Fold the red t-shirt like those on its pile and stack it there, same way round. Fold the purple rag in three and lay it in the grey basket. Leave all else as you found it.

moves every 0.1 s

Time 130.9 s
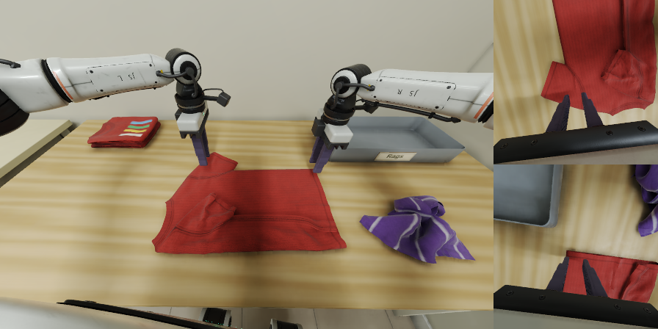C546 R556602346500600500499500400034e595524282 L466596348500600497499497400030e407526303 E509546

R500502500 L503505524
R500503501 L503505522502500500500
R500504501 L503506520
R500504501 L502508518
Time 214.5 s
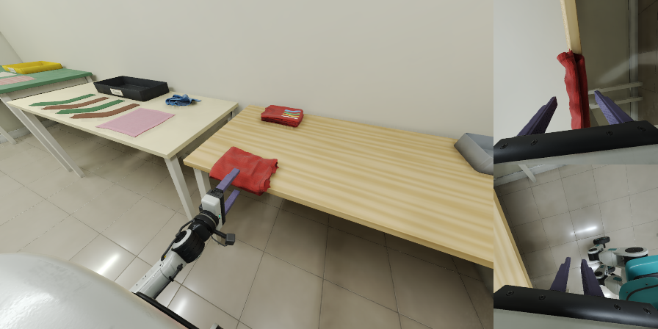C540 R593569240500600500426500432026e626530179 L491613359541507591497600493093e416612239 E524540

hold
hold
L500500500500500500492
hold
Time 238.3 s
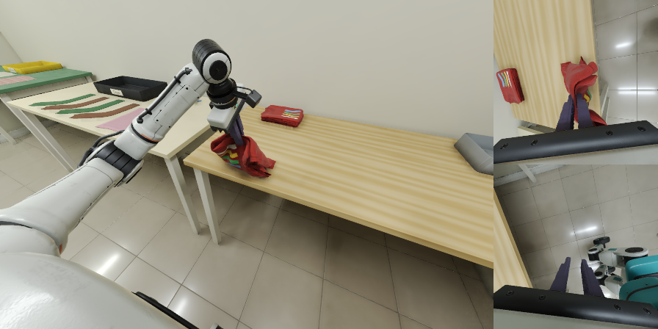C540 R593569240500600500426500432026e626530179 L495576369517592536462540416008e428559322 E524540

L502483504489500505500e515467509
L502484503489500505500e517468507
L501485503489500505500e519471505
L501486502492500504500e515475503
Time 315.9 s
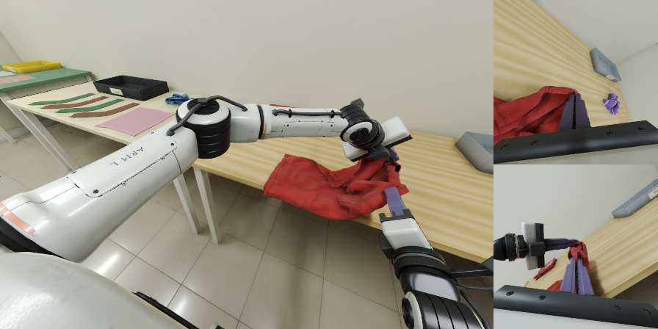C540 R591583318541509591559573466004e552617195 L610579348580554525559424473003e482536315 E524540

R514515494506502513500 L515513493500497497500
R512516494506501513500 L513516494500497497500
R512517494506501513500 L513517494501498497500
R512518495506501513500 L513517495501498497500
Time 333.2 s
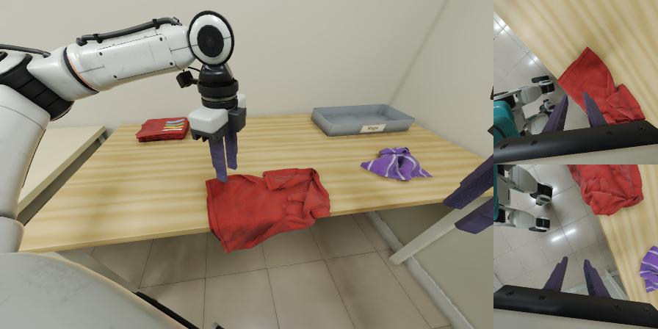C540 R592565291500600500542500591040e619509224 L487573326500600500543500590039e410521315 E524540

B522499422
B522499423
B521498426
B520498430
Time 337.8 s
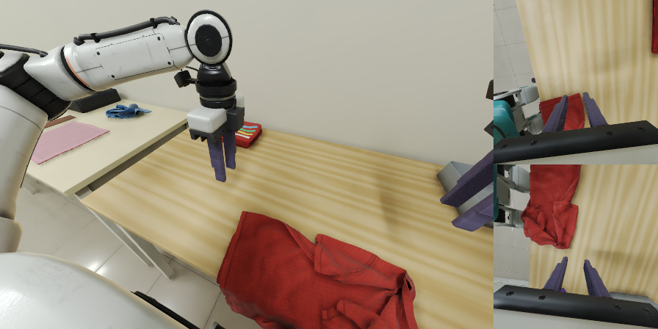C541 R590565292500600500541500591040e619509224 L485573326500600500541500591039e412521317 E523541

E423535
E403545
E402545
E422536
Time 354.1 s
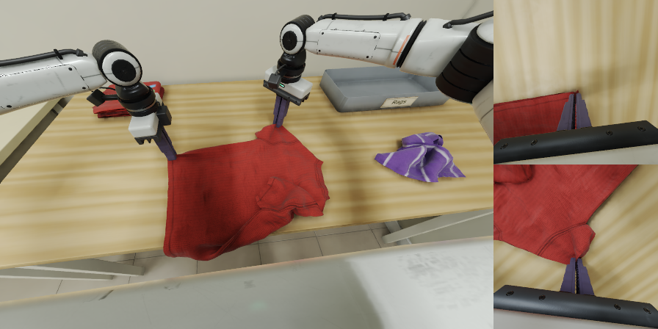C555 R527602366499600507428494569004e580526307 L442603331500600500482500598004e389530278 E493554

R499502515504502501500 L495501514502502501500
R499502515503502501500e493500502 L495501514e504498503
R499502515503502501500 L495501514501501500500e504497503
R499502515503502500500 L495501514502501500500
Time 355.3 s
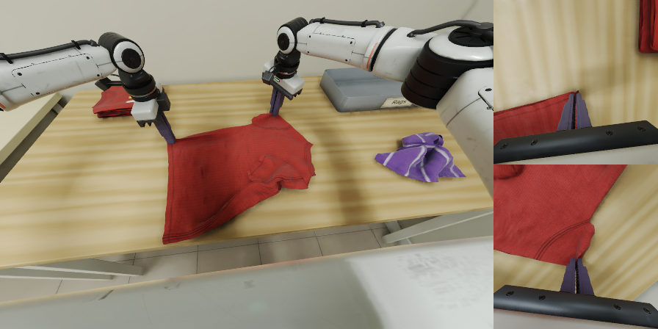C555 R526604385498598520436483575004e570529310 L436605349499600505487495599004e395531283 E493554

R499501512504503501500 L498501514502501500500
R500501511 L497501512502501501500
R499501507501501500500 L498501508501501501500
hold
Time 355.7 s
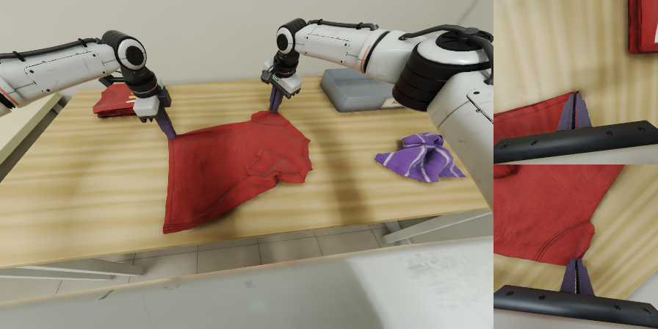C555 R526604389497597524438480576004e568531310 L435605354499600507489493599004e398532285 E493554

hold
hold
R500502500
R499504501500500500520
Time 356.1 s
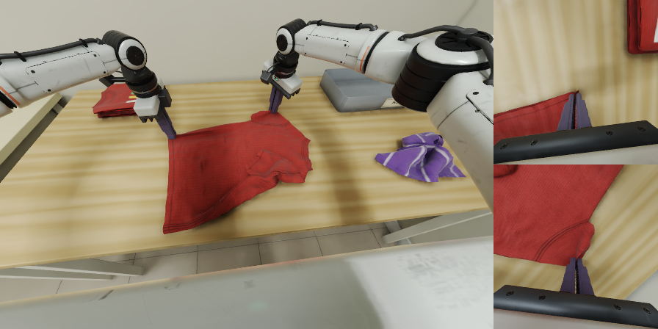C555 R526605389497597524438480576004e568531310 L435605354499600507489493599004e398532285 E493554

R499504501
hold
R500500500
hold
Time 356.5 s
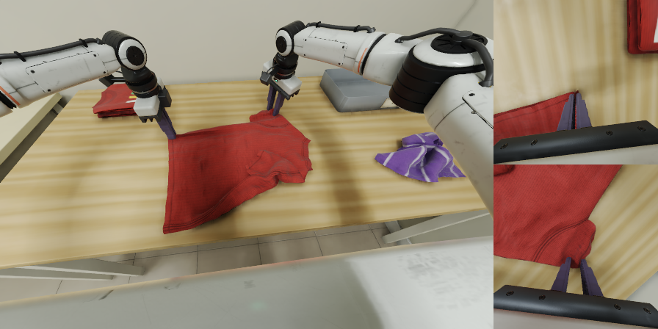C555 R525606389497597524438479576024e567531310 L435605354499600507489493599004e398532285 E493554

hold
hold
R497501505
R493501510
R492500511
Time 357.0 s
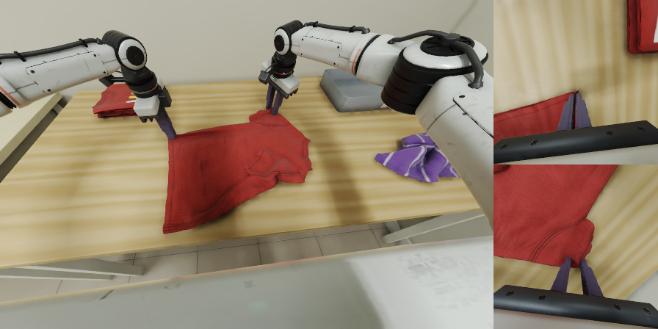C555 R524606391497597524438480576024e563532311 L435605354499600507489493599004e398532285 E493554

R493500510
R496501507
R497499504
R499490502
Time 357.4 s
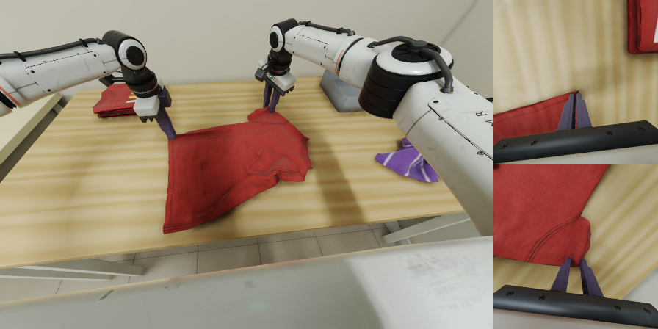C555 R522605394497597523438480576024e556534311 L435605354499600507489493599004e398532285 E493554

R500481500
R501476499
R502478497500501500507e507485499
R503486495499503500500e505487500
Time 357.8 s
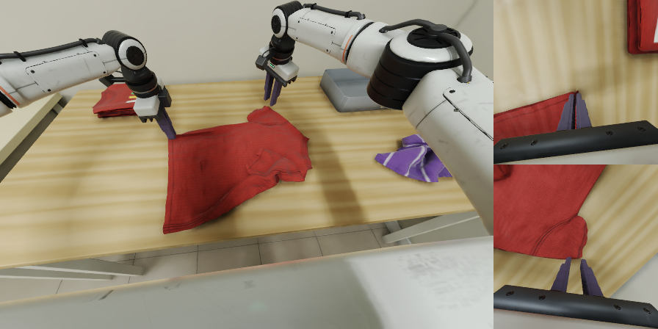C555 R522596394497597524439479576024e558529310 L435605354499600507489493599004e398532285 E493554

R504495493497505500514
R504501490496506500500
R505501487496506501520
R507500484496506501500
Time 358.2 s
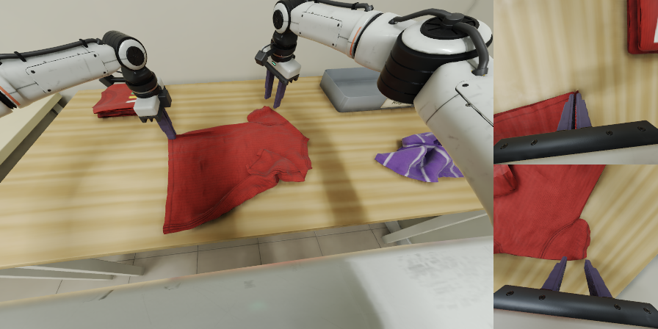C555 R524596389499598519445483582044e561527310 L435605354499600507489493599004e398532285 E493554

R507500482497506500507
R507501479497506500500
R509502476496507500507
R510502473495507501500
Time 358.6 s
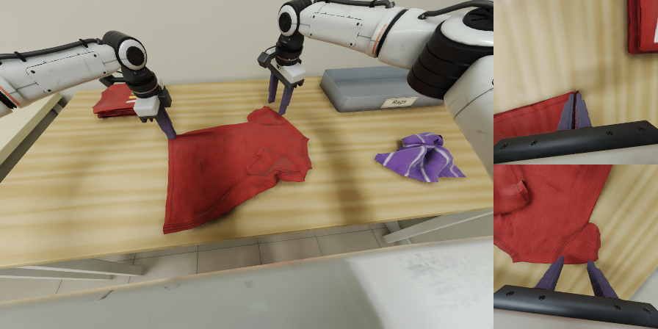C555 R528596380500599515454487588058e571525309 L435605354499600507489493599004e398532285 E493554

R510502471496506501507e526492494
R511502469496506500500
R512503466496506500506
R513504463496506501500
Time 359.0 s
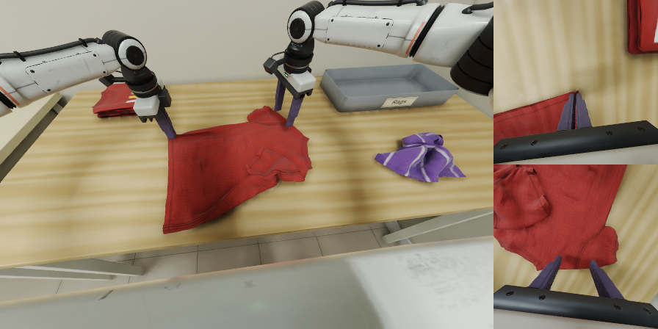C555 R532597367501600510463491592071e583522306 L435605354499600507489493599004e398532285 E493554

R514504461495506501507
R514504459495506500500e528497487
R515504457496506500507e529497485
R516506455496506500500e528498484
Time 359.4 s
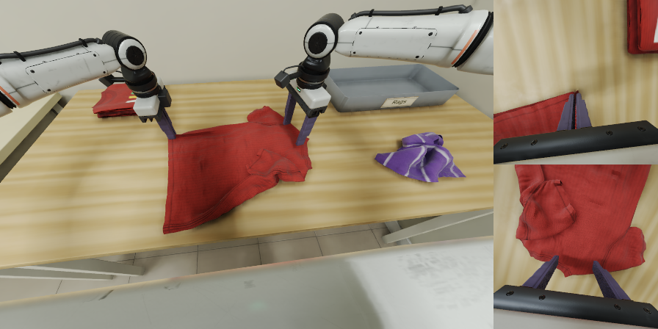C555 R539599348500600504472496596085e597521300 L435605354499600507489493599004e398532285 E493554

R515506457495506501500e526501484
R509504473e515500490
R503501491498501500500e504500497
hold
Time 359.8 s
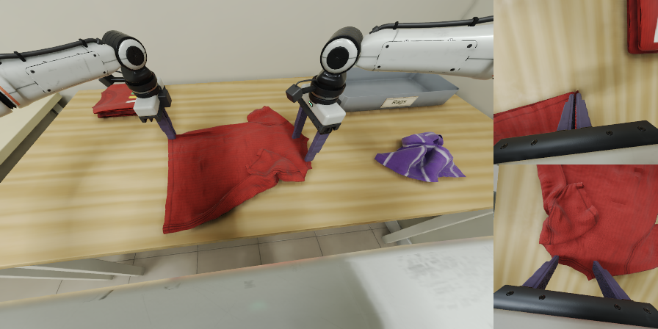C555 R543600336500600500477499597085e604521295 L435605354499600507489493599004e398532285 E493554

hold
R500504498500505500500
R501507496500510500500
R501509497500511500500
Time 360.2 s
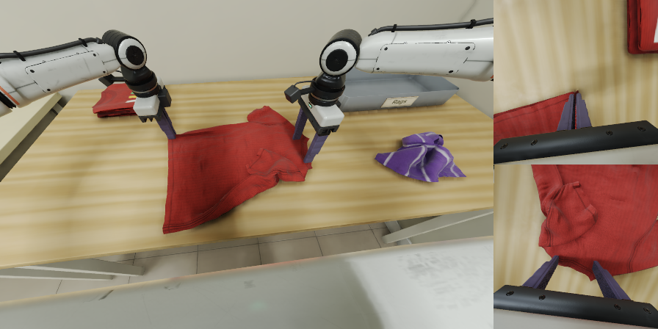C555 R543601336500600500484500599085e605521295 L435605354499600507489493599004e398532285 E493554

R501509498500511500500
R501509498500511500500
R501508499500510500500
R500508499500507500500
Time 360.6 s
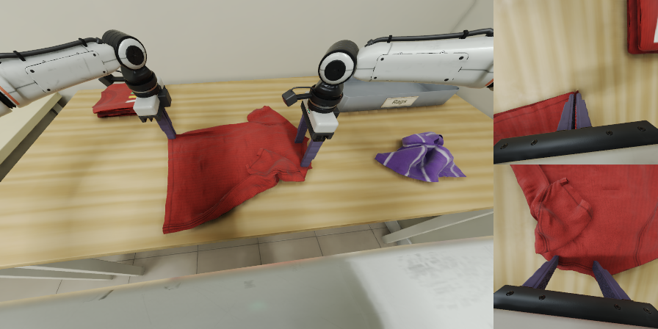C555 R543605335500600500501500600085e605523295 L435605354499600507489493599004e398532285 E493554

R500507500
R503504500500499500500
R506502500500497500500
R507502500500497500500
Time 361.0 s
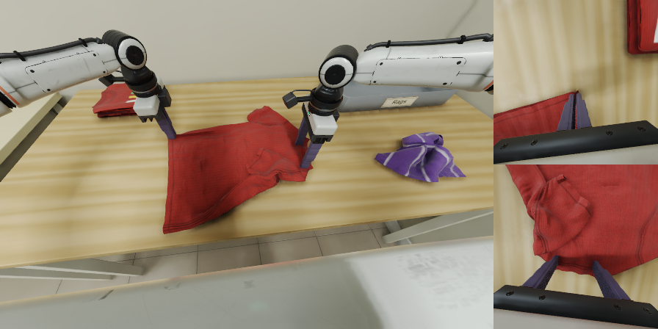C555 R544607335500600500502500600085e606524294 L435605354499600507489493599004e398532285 E493554

R507502500500497499500
R508502500500496499500
R508502500500496500500
R508502500500497500500
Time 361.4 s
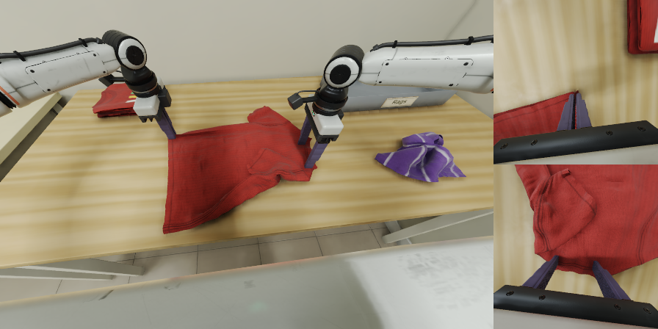C555 R547607335500600500497500600085e608524293 L435605354499600507489493599004e398532285 E493554

R508502500500497500500
R508502500500497499500
R508502500500497499500
R508502500500497500500
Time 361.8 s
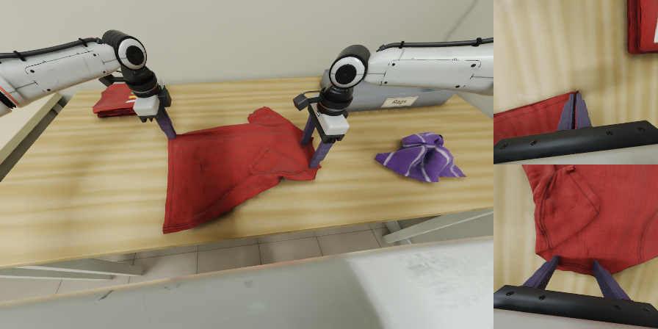C555 R550607335500600500493500600085e609524292 L435605354499600507489493599004e398532285 E493554

R508502501500497500500e503498497
R508502501500496500500
R507502500500497499500
R505502500500498499500
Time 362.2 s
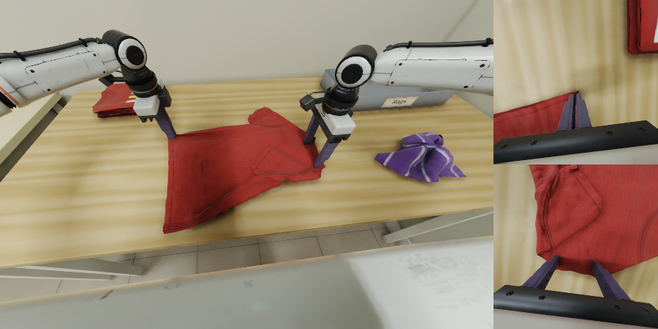C555 R552607335500600500488500599085e611524290 L435605354499600507489493599004e398532285 E493554

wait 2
R502502500
hold
L500501500
L500503500500500500520
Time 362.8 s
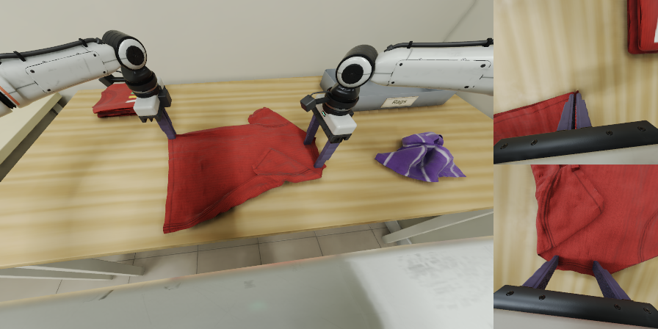C555 R553607335500600500487500599085e611524290 L435605354499600507489493599004e398532285 E493554

hold
hold
hold
hold
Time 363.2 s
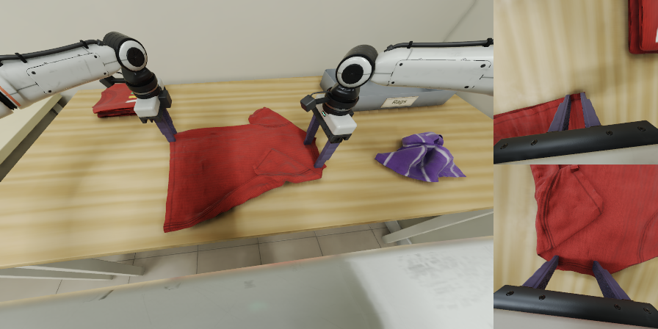C555 R553607335500600500487500599085e611524290 L435606354499600507489493599024e398532285 E493554

hold
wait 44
L500500502
L499500509
L498500516
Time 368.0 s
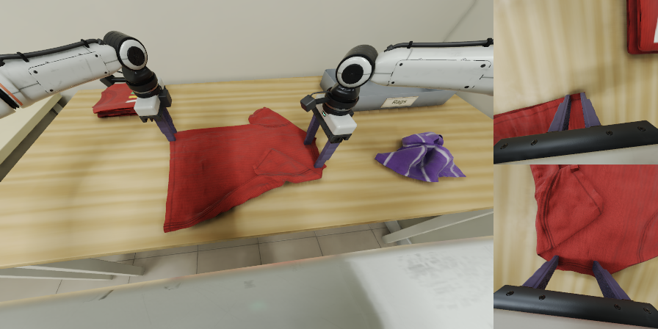C555 R553607335500600500487500599085e611524290 L435606356499600507489493599024e399533285 E493554

L498500518
L499500516500500500500
L499500511
Re500500500 L499499507e506496503
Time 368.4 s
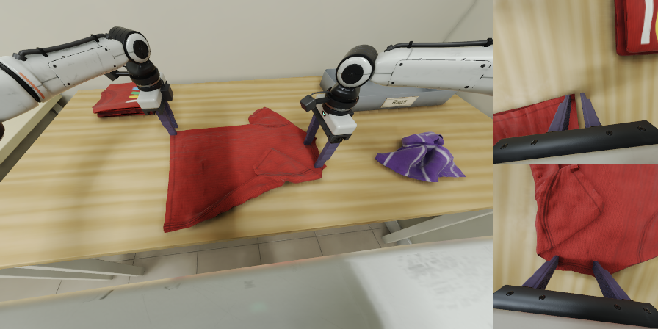C555 R553607335500600500487500599085e611524290 L434605362499600507489493599024e405534289 E493554

L500491503
L501482500
L500479498
L500480497
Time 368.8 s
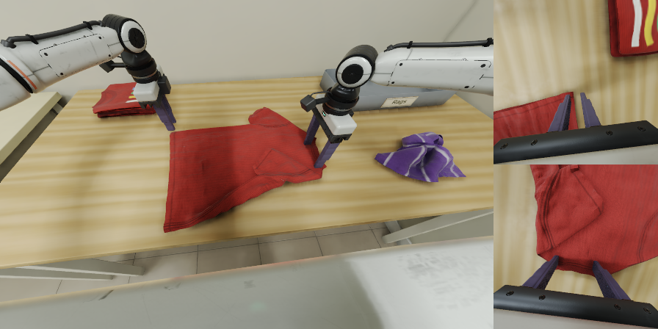C555 R553607335500600500487500599085e611524290 L434599362499600507489493599024e405530289 E493554

L501488496
L501496494499499500500
L501500492
L502500490499499500503
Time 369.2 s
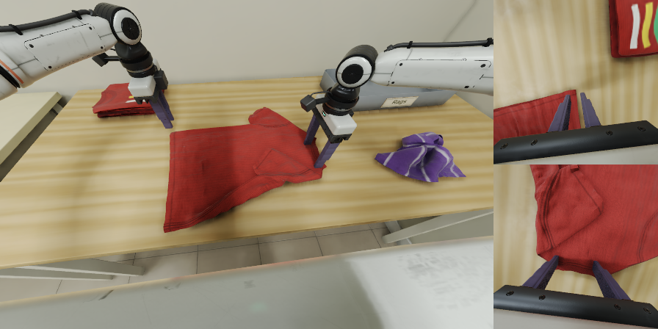C555 R553607335500600500487500599085e611524290 L435596360499600507488493599024e403528287 E493554

L503500487
L504501485499500499504
L504501483
L505501481499499500500
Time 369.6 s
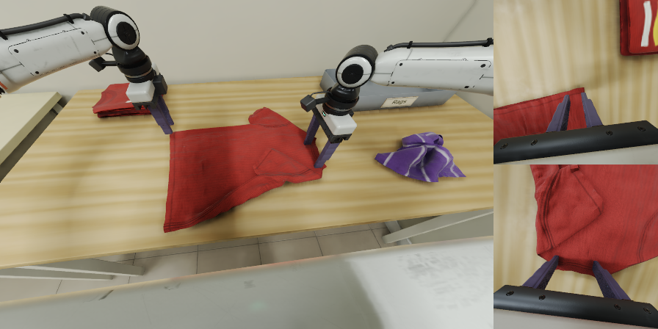C555 R553607335500600500487500599085e611524290 L436596353500600506488494599028e398528285 E493554

L505500479e489496493
L505500476498499500500e488495491
L506501474e488498491
L507501472498499499503e487500490
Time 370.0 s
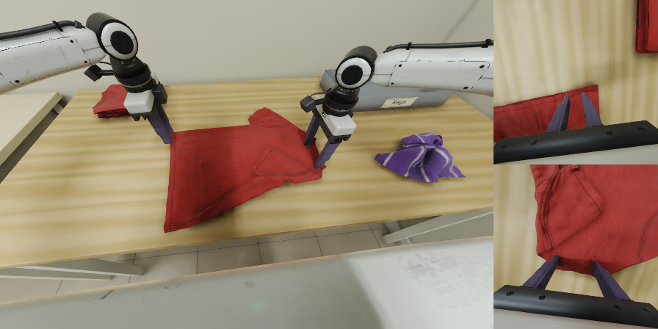C555 R553607335500600500487500599085e611524290 L438597344499600504486495599028e393527281 E493554

L508500470e487498489
L508501468499499500504
L508501466
L509501464
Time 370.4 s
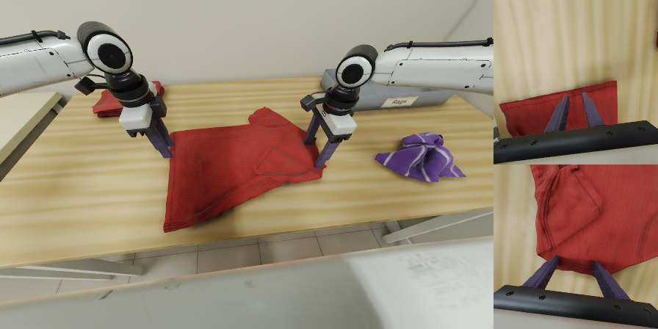C555 R553607335500600500487500599085e611524290 L442597329499600504485496599032e387526275 E493554

L509502461498499500500
L510502460
L510502458e490498489
L511502456498500499503e492496490
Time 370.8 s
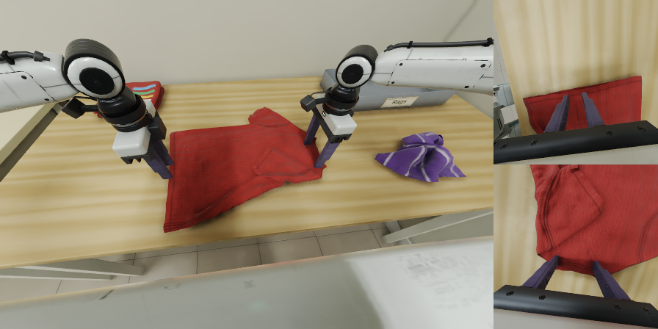C555 R553607335500600500487500599085e611524290 L446597311499600503484497599032e382526271 E493554

L511502454498499499500
L511502452
L512503450498499500500
L512503453
